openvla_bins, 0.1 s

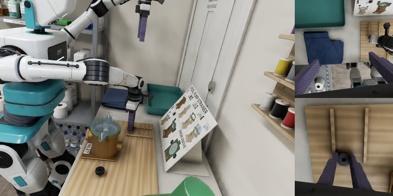R -90 157 1036, -13 90 41, -15 39 -91, 30. L -36 -336 1063, -14 91 40, 12 42 -90, 128. Base. Camera 602, 14 -90 -40

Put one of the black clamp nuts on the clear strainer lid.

130 116 123 129 120 124 42 128 128 128 128 128 128 255 128 128 128
